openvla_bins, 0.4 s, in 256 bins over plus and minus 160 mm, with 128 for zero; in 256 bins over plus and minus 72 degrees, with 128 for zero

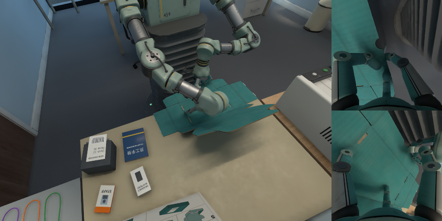R 167 -44 831, -5 -8 100, 76 -65 -1, 142, tips 0 -82 147, 72 41 147, -71 41 147. L 190 -143 964, -1 67 74, -60 -60 53, 10, tips 0 1 147, 16 -10 108, -16 -10 108. Base. Camera 704, -7 -58 -81

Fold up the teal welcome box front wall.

128 131 133 128 128 128 255 128 128 128 128 128 128 128 128 128 128 128 128 128 128 128 18 128 128 128 128 128 128 128 128 128 128 128 128
